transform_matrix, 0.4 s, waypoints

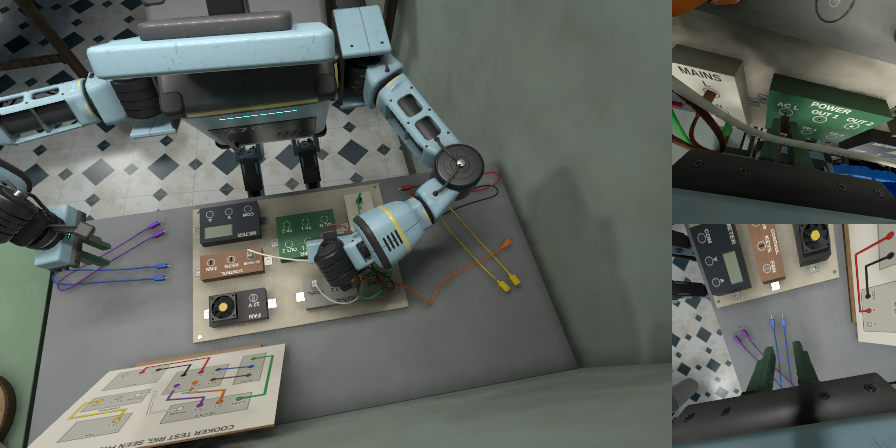R 400 -358 224, 0 18 -98, 100 0 1, 25. L 376 119 74, -61 0 -79, 0 -100 0, 11. Base. Camera 719 82 932, -40 7 -91, 16 99 0
right matrix: -0.004 1.000 0.005 0.400 0.984 0.003 0.175 -0.358 0.175 0.005 -0.984 0.224; gripper: 0.025
left matrix: 0.791 0.003 -0.612 0.376 0.002 -1.000 -0.002 0.119 -0.612 0.000 -0.791 0.074; gripper: 0.011
base: 0.000 0.000 0.000

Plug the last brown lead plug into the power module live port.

left matrix: 0.790 0.003 -0.614 0.375 0.004 -1.000 0.001 0.119 -0.614 -0.003 -0.790 0.070; gripper: 0.000
